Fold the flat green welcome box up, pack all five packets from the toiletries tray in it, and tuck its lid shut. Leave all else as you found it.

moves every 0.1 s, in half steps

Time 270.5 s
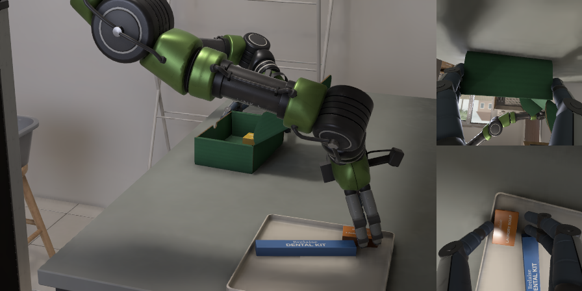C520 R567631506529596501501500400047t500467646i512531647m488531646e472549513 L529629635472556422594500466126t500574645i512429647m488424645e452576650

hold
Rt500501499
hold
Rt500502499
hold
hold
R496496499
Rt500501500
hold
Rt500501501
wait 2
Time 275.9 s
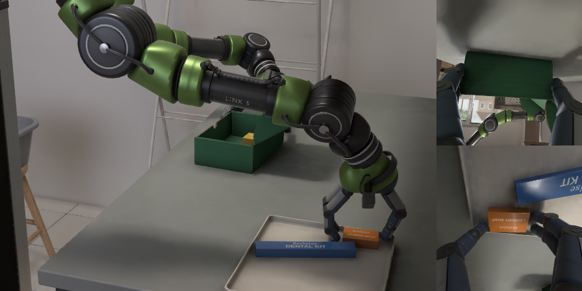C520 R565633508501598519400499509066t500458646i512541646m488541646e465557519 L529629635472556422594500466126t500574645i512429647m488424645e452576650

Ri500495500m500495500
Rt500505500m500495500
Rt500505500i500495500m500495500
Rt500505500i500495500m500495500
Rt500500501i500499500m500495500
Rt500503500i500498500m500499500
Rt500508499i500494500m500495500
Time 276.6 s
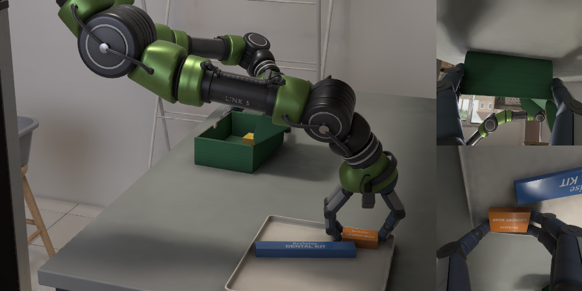C520 R565633508501598519400499509057t500462646i512538646m488534647e465557519 L529629635472556422594500466126t500574645i512429647m488424645e452576650

Rt500514497i500490499m500492499
Rt500514497i500489499m500490498
R498494499t500514497i500488498m500488498
R498458499
R498418501
R490392514
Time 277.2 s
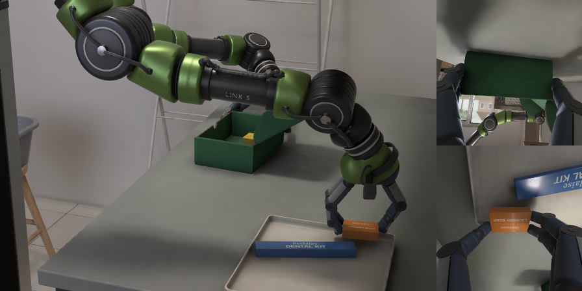C520 R565627508501598519400500509053t500465645i512537646m488534647e464558520 L529629635472556422594500466126t500574645i512429647m488424645e452576650

R477394529500494500500
R456418556499484502500
R439446580499474502500
R425472597501468502500
R419484603501468502500
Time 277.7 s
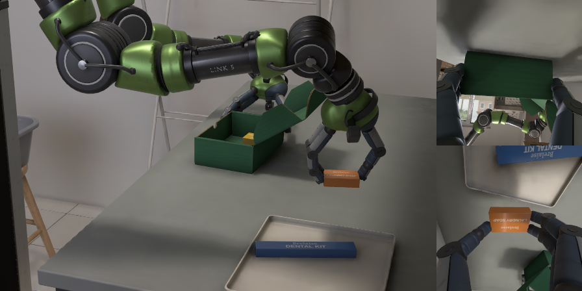C520 R556610521499598518400500496053t500465645i512537646m488534647e454565525 L529629635472556422594500466126t500574645i512429647m488424645e452576650

R415492604501468504500
R413496601501470504500
R411500601501470502500
R412500599501470502500
R411500601501470502500
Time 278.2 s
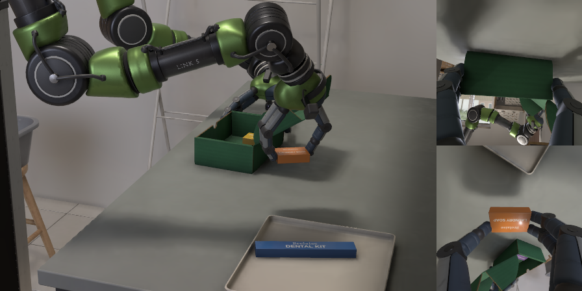C520 R539609542494598517403498475053t500465645i512537646m488534647e439573532 L529629635472556422594500466126t500574645i512429647m488424645e452576650

R414500600501470502500
R413500601501470502500
R416500600502470501500
R417500603502468501500
R421500604502466501500
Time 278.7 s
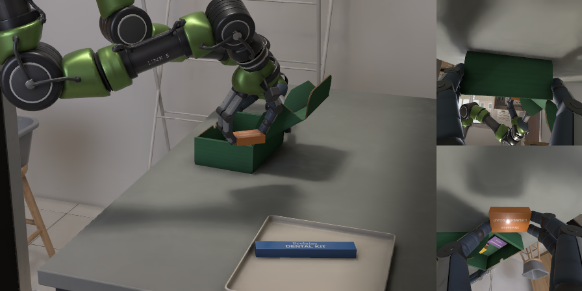C520 R520609564489598515412498453053t500465645i512537646m488534647e426576536 L529629635472556422594500466126t500574645i512429647m488424645e452576650

R426498609502464501500
R435498612502460501500
R452500611502456501500
R471500604502454501500
R495504594502454501500
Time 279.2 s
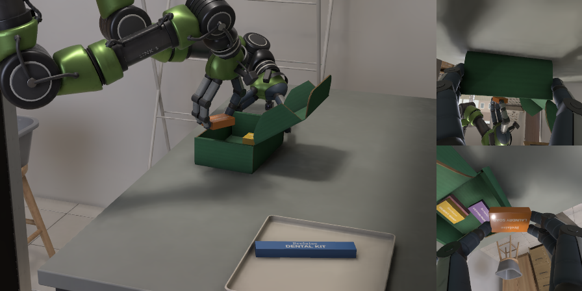C520 R505610589485598512430498429053t500465645i512537646m488534647e424576540 L529629635472556422594500466126t500574645i512429647m488424645e452576650

R516506586504456499500
R538514576504456499500 Lm500506503
R549518565505458497500
R537514542502470499500
R519506520
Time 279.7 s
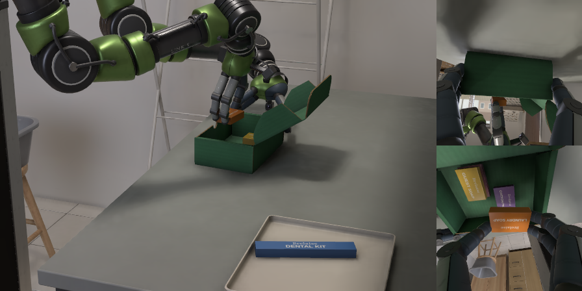C520 R511613607482598507458499409053t500465645i512537646m488534647e439571549 L529629635472556422594500466126t500574645i512429647m488424645e452576650

hold
hold
hold
hold
hold
R499500498
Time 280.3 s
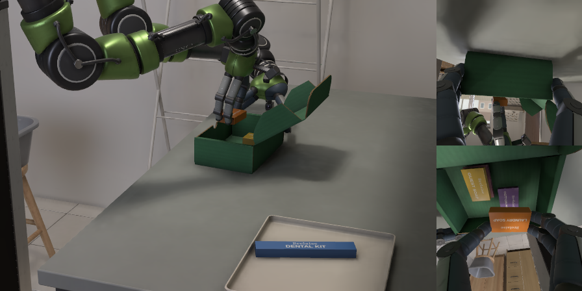C520 R513613608482598507461500408053t500465645i512537646m488534647e439571550 L529629635472556422594500466126t500574645i512429647m488424645e452576650

hold
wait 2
R492526500501490498500
R485554502501482498500
R485574502500484500500
R490574499
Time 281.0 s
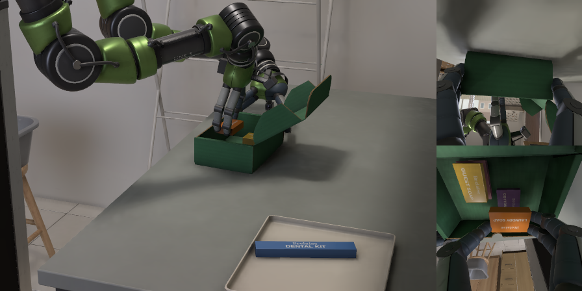C520 R511621609482598506468500405053t500465645i512537646m488534647e439571549 L529629635472556422594500466126t500574645i512429647m488424645e452576650

R496560499
R497542497
R499520498
hold
hold
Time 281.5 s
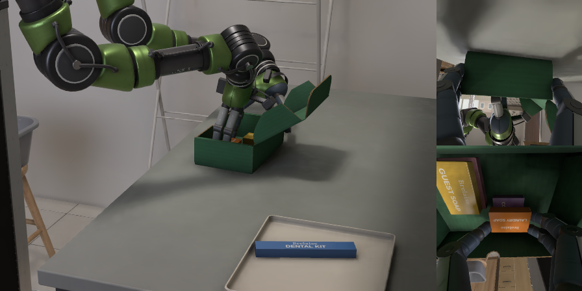C520 R511630608482598506469500405053t500465645i512537646m488534647e439571549 L529629635472556422594500466126t500574645i512429647m488424645e452576650

hold
Rt500506499i500494499m500494499
Rt500501500i500499500m500499500
Rt500499500i500502500m500502500
Rt500498500i500503500m500503500
Rt500497500i500503500m500503500
hold
Rt500497500i500501500m500502500
Ri500499500
R496484499
R498456499
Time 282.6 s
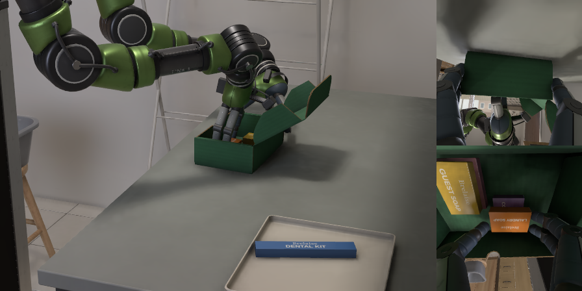C520 R511629608482598506469500405062t500460645i512540646m488539647e439571549 L529629635472556422594500466126t500574645i512429647m488424645e452576650

R498446499
R498462499
hold
hold
hold
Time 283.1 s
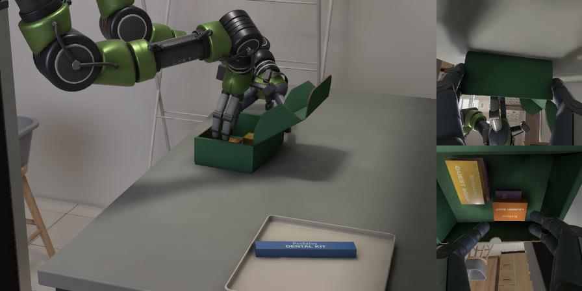C520 R511623608482598506469500405062t500460645i512540646m488539647e439571549 L529629635472556422594500466126t500574645i512429647m488424645e452576650

R497460489500498500500t500508500i500492500m500492500
R495426475499498498500t500502500i500499500m500499500
R492426441495494494500t500506500i500496500m500495500
R490454407494492492500t500505500i500495500m500495500
R494480381492488491500i500495500
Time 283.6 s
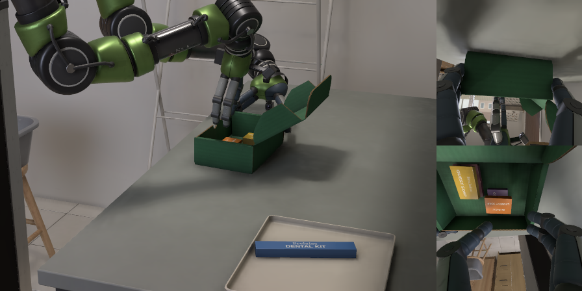C520 R511613602484599504471499404054t500465645i512536646m488535647e436573546 L529629635472556422594500466126t500574645i512429647m488424645e452576650

R499492372492488491500t500505500i500495500m500495500
R507496373493488494500i500495500m500496500
R515500373493488494500t500504499m500496499
R523500373493488494500t500501500m500499500
R529500375496490493500
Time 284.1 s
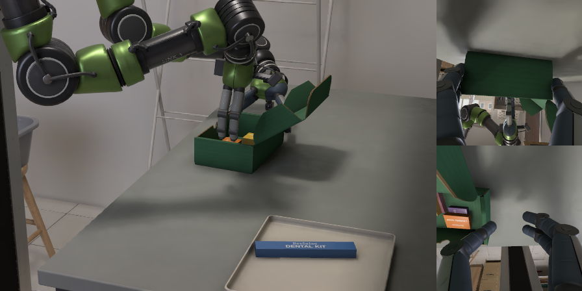C520 R512611574490599498479496402040t500471645i512529646m488528646e432575538 L529629635472556422594500466126t500574645i512429647m488424645e452576650

R535500377496490493500
R539502378498490493500
R540502379498488493500
R542502379500490494500
R544504380500490494500
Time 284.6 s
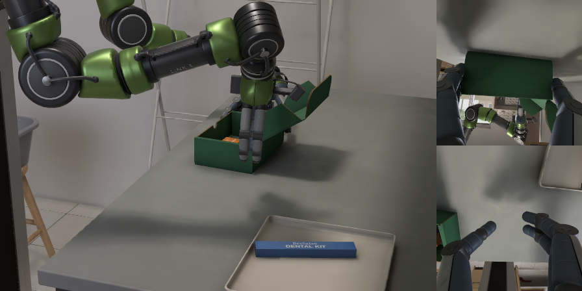C520 R521612547496600497487496401040t500471645i512528646m488529647e438573532 L529629635472556422594500466126t500574645i512429647m488424645e452576650

R544506382500490494500
R544510382500490494500
R544514382500490492500
R542520381500490492500
R539522382503490490500
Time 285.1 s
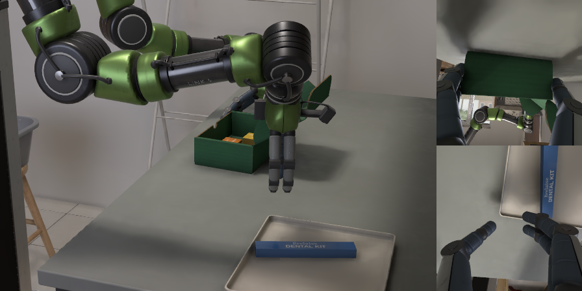C520 R533615518502600498495498400040t500471645i512528646m488529647e448568523 L529629635472556422594500466126t500574645i512429647m488424645e452576650

R537522382503490490500 Lm500505502
R536522388503492490500
R523514421502494494500
R510506461
hold
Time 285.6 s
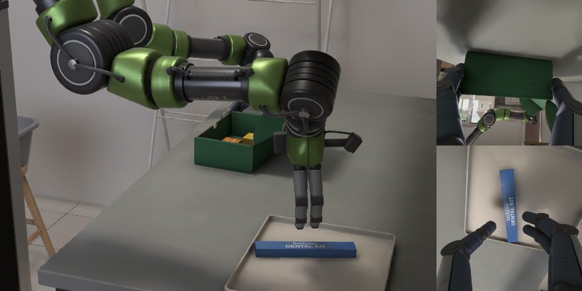C520 R540619497506600501501501400040t500471645i512528646m488529647e457561513 L529629635472556422594500466126t500574645i512429647m488424645e452576650

hold
hold
hold
hold
R499498502
hold
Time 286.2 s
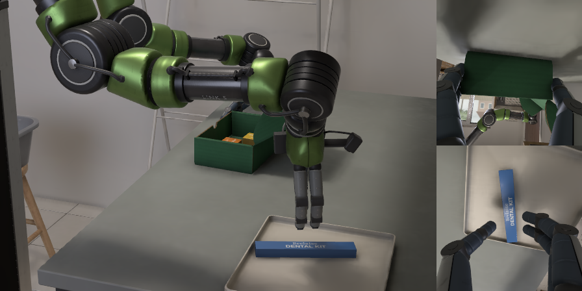C520 R540619497507600500501500400040t500471645i512528646m488529647e457562513 L529629635472556422594500466126t500574645i512429647m488424645e452576650

hold
hold
R500526500
R504550501
R504562501
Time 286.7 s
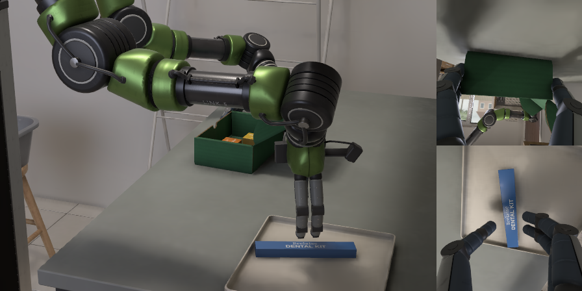C520 R541623497507600500501500400040t500471645i512528646m488529647e457561513 L529629635472556422594500466126t500574645i512429647m488424645e452576650

R502556501
R500548500
R498540499
R498524499
hold
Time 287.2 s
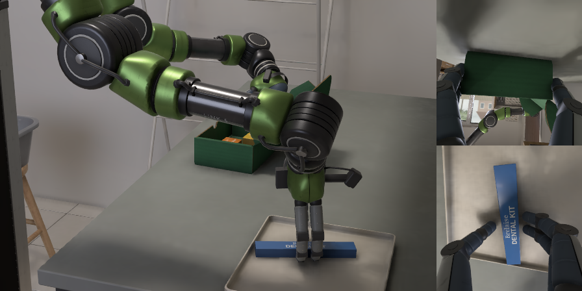C520 R541633497506600500501500400040t500471645i512528646m488528647e459559512 L529629635472556422594500466126t500574645i512429647m488424645e452576650

R498502501
R498502501
hold
Rt500504500i500496500m500496500
Rt500505500i500495500m500495500
hold
Rt500505500i500495500m500495500
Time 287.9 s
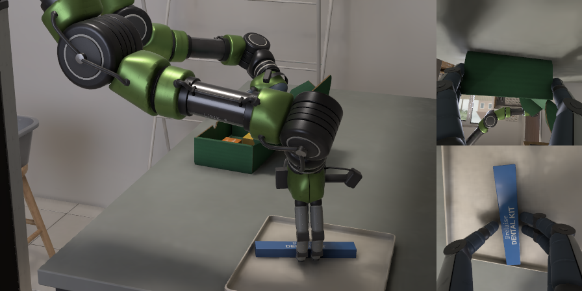C520 R541634497507600500501500400034t500475645i512525646m488526646e460559512 L529629635472556422594500466126t500574645i512429647m488424645e452576650

Rt500505500i500495500m500495500
Ri500495500
Rt500504500i500495500m500496500
Rt500499500i500501500m500496500
Rt500499500i500501500m500496500
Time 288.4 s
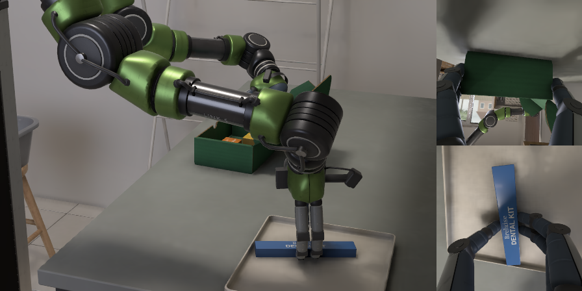C520 R541634497507600500501500400025t500479645i512521647m488521646e460559512 L529629635472556422594500466126t500574645i512429647m488424645e452576650

Rm500496501
Rt500502499i500498499m500499500
Rt500507498i500494498m500496499
Rt500512496i500490497m500493497
Rt500513496i500490497m500491497
R496494501i500490497m500491497
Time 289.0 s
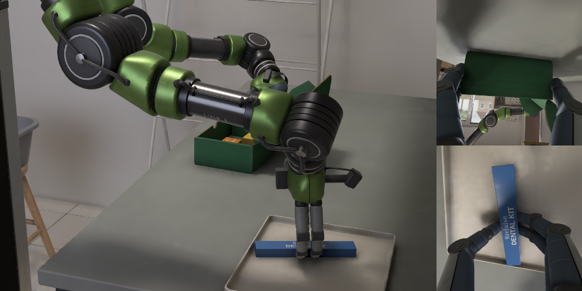C520 R541634497507600500501500400021t500481645i512519646m488519646e460559512 L529629635472556422594500466126t500574645i512429647m488424645e452576650

R498458501t500511496
R497418503
R491390516
R481392536500496500500
R467420567500490500500
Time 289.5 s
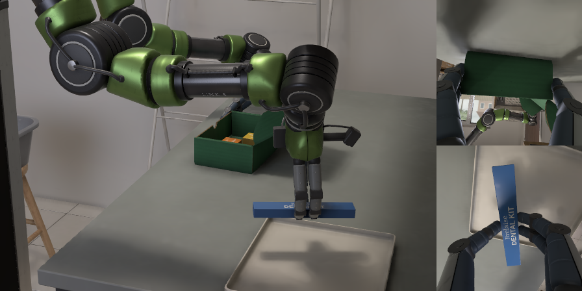C520 R540618500507600500502500400021t500481645i512519646m488519646e456562514 L529629635472556422594500466126t500574645i512429647m488424645e452576650

R452452596500484500500
R441480614499480502500
R435492618499480502500
R433496618502482501500
R430498617502484501500
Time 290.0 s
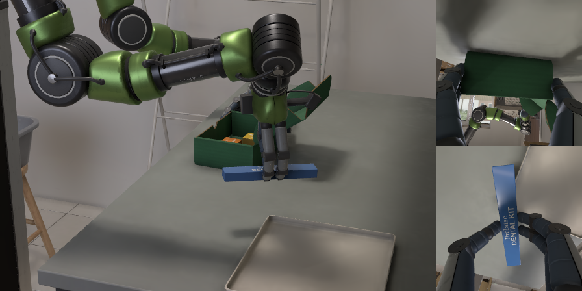C520 R528611524507600500515499401021t500481645i512519646m488519646e444570525 L529629635472556422594500466126t500574645i512429647m488424645e452576650

R428498616502484501500
R428500614500482500500
R428500614500482500500
R428500614502484501500
R430500615502484501500
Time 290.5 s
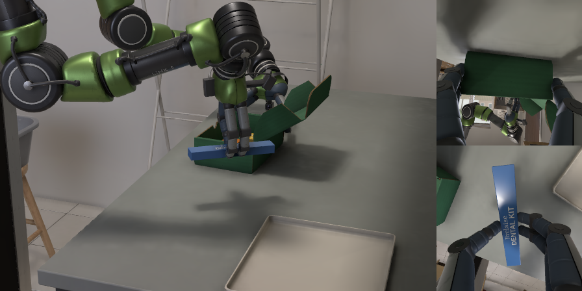C520 R511611552507600501529499404021t500481645i512519646m488519646e429576533 L529629635472556422594500466126t500574645i512429647m488424645e452576650

R432500615502482501500
R436498617502482501500
R441498620502480501500
R455498624502480501500
R468500628502476501500
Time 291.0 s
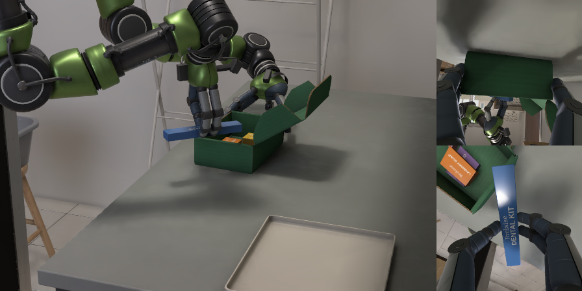C520 R498611579507600502543499410021t500481645i512519646m488519646e422577537 L529629635472556422594500466126t500574645i512429647m488424645e452576650

R497500629502474501500
R524500624502474501500
R559500611502474501500
R584504596502474501500
R604506579502474501500
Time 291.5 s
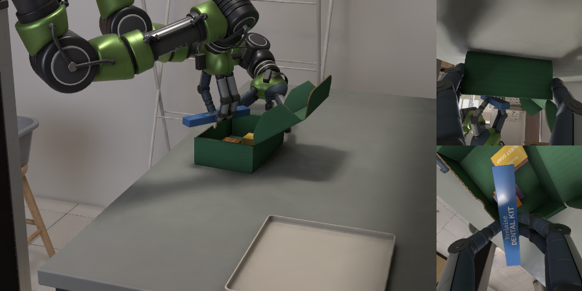C520 R506612603506600503559499419021t500481645i512519646m488519646e437572549 L529629635472556422594500466126t500574645i512429647m488424645e452576650

R607508561502478501500
R576504537502486499500
hold
hold
hold
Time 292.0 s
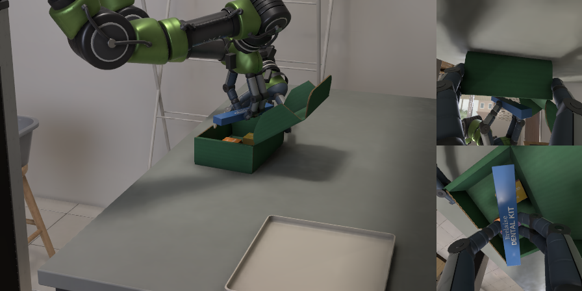C520 R521613612505600504567500425021t500481645i512519646m488519646e452563557 L529629635472556422594500466126t500574645i512429647m488424645e452576650

hold
hold
hold
R501500498
hold
hold
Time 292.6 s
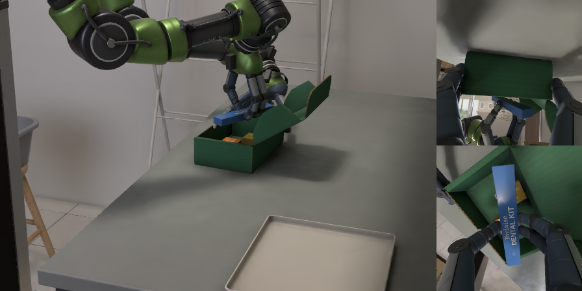C520 R521614612505600505567500425021t500481645i512519646m488519646e452563557 L529629635472556422594500466126t500574645i512429647m488424645e452576650

hold
R499522498500498500500
R499544496
R499556496
R499552498
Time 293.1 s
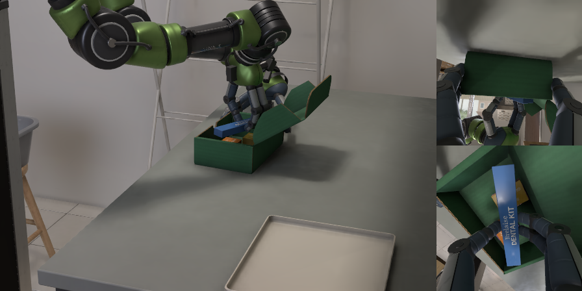C520 R521621611505600505567500426021t500481645i512519646m488519646e453563556 L529629635472556422594500466126t500574645i512429647m488424645e452576650

R498542499
R496530499
R498516499
hold
hold
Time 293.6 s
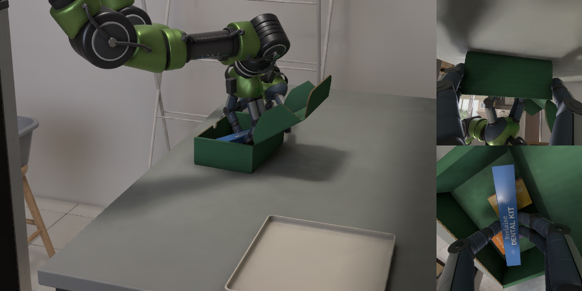C520 R521626611505600505567500426021t500481645i512519646m488519646e453563557 L529629635472556422594500466126t500574645i512429647m488424645e452576650

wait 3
R496498499
hold
hold
R497498497
hold
hold
Rt500507498i500492498m500493498
Rt500502499i500497499m500498499
Rt500499500i500501500m500501500
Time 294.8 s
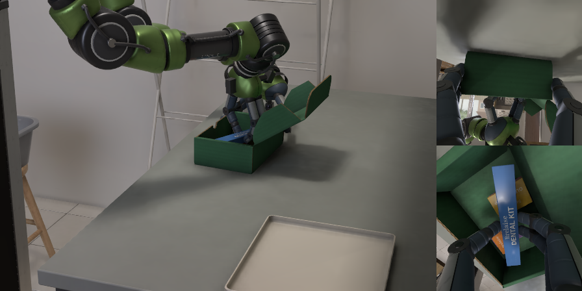C520 R521626611505600505567500426021t500481645i512519646m488519646e453563556 L529629635472556422594500466126t500574645i512429647m488424645e452576650

Rt500498500i500502500m500502500
Rt500497500i500504500m500503500
Rt500497500i500504500m500504500
Rt500497500m500503500
Rt500497500i500502500
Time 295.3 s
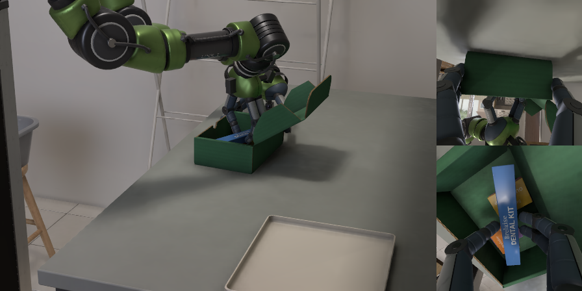C520 R521626611505600505567500426031t500476645i512524646m488524646e453563556 L529629635472556422594500466126t500574645i512429647m488424645e452576650

R498494499i500502500m500502500
R498470499t500498500
R498446499
R496450499
hold
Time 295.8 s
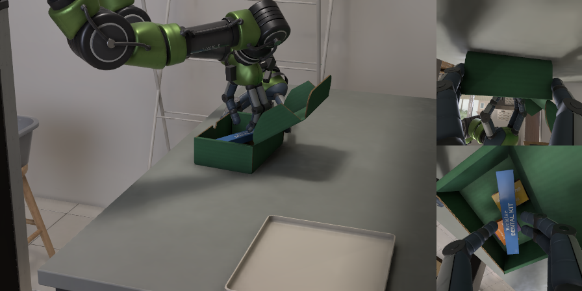C520 R521619611505600505567500426035t500474645i512526646m488526646e452563556 L529629635472556422594500466126t500574645i512429647m488424645e452576650

hold
hold
R499468496498504499500t500495500i500505500m500505500
R500442492499508498500t500486500i500513500m500513500
R504442487496520493500t500479500i500521500m500521500
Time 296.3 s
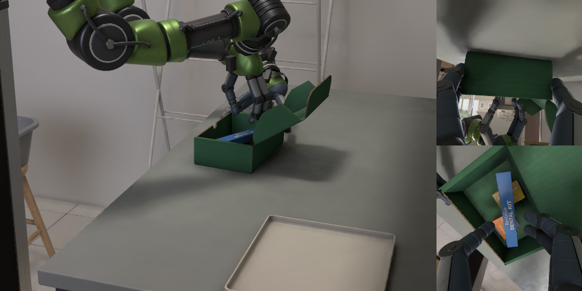C520 R521614611506600504566499425044t500469645i512530647m488530646e452564556 L529629635472556422594500466126t500574645i512429647m488424645e452576650

R504464480495532490500t500474500i500526500m500526500
R505480476493542488500t500475500i500526500m500525500
R503482476495544488500t500482500m500518500
R503480476498544487500
R501478475500544487500
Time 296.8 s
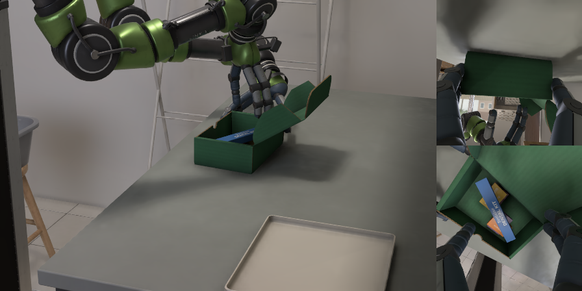C520 R523608606515599497537491408109t500436645i512562647m488562647e446568553 L529629635472556422594500466126t500574645i512429647m488424645e452576650

R499476477502544488500t500499500
R497472476504544487500i500501500 Lt500487504m500504501
R494470477506544487500
R494468477508544486500
R494464479512542487500
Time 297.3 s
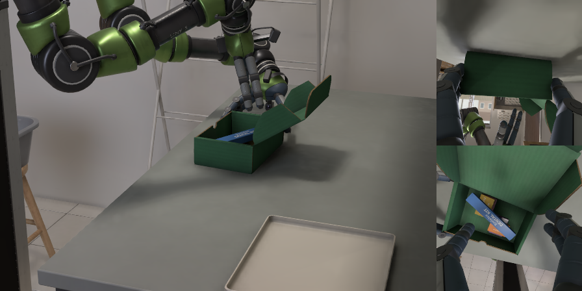C520 R523602601523597494503493400110t500436645i512563647m488562647e438572549 L529629635472556422594500466126t500574645i512429647m488424645e452576650

R492462479514542488500
R490460478516540488500
R489458480516540488500
R489454480519540487500
R494454479520538487500
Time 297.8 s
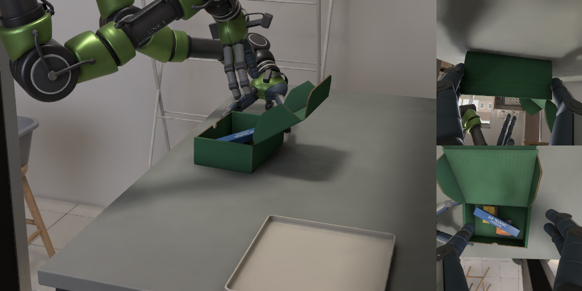C520 R521592596531595499472508404110t500436645i512563647m488562647e429575545 L529629635472556422594500466126t500574645i512429647m488424645e452576650

R521464471521528492500
R556480460521516500500
R590496452521506506500
R608504445521500508500
R617508443521496508500
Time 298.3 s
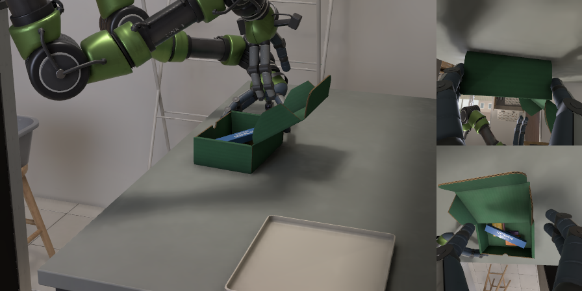C520 R537590587529595511463522410110t500436645i512563647m488562647e436573543 L529629635472556422594500466126t500573645i512428647m488424645e452576650

R617510443520496510500
R612516446520496510500
R600524451521496508500
R562548468519496506500
R521566485515496505500
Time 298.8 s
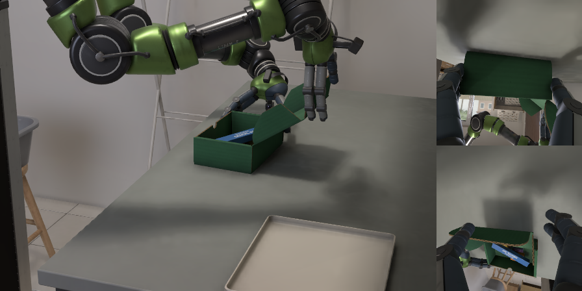C520 R559596578521594527464533413110t500436645i512563647m488562647e455565539 L529629635472556422594500466126t500573645i512428647m488424645e452576650

R494556498
hold
R494506500
hold
hold
R475496507505502497500
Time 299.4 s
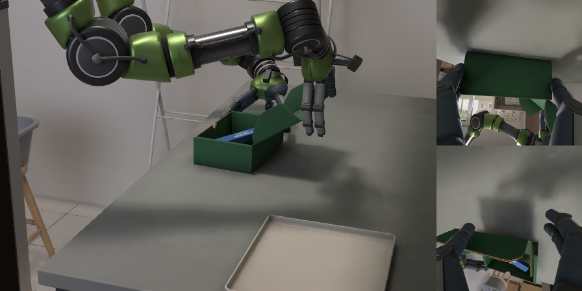C520 R558602578520594529464535413110t500436645i512563647m488562647e454565538 L529629635472556422594500466126t500573645i512428647m488424645e452576650

R451492517507502496500
R429486527506504493500
R424480531501502490500 Lt500489504i500515504m500505503
R421476535491498487500
R423472535484492485500
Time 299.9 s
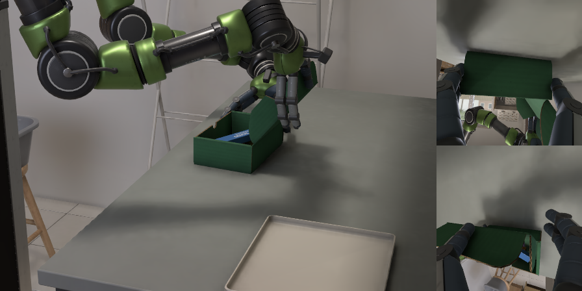C520 R546599583525592531464538415110t500436645i512563647m488562647e440572539 L529629635472556422594500466126t500574645i512429647m488424645e452576650

R425470536479486485500
R426470536477484485500
R435476537475482486500t500501500
R442482539472478488500
R455488539469476491500
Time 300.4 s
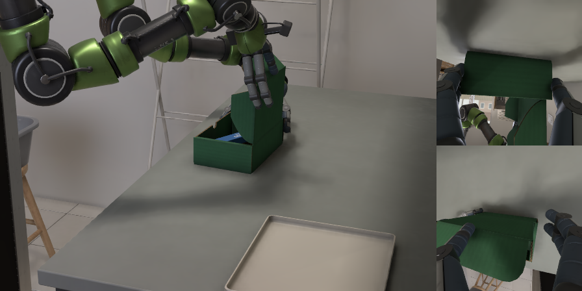C520 R531593591534592519478527406110t500436645i512563647m488562647e430575541 L529629635472556422594500466126t500574645i512429647m488423645e452576650

R463490539469474493500
R468492538471474493500
R470494537473474492500
R478496525481482494500
R488496511
